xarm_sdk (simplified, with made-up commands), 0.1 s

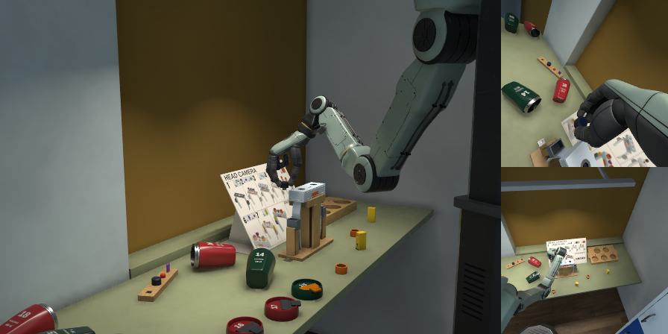R 670 47 1038, 0 0 -100, 50 87 1, 18, tips 20 35 149, 31 73 151, 8 72 150, -13 51 68. Base. Camera -663 826 1327, 89 -44 -16, -44 -90 -1
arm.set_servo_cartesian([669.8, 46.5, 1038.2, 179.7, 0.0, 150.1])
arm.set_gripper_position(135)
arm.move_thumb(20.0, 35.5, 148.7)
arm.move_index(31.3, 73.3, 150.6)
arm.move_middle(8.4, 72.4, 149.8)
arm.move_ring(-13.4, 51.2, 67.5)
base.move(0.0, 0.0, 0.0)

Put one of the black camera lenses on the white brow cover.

arm.set_servo_cartesian([680.4, 1.4, 1048.1, 180.2, 0.1, 150.6])
arm.set_gripper_position(24)
arm.move_thumb(21.4, 47.5, 145.7)
arm.move_index(30.0, 66.3, 148.5)
arm.move_middle(8.1, 67.0, 147.8)
arm.move_ring(-13.4, 51.0, 67.3)
base.move(0.1, 0.0, 0.0)
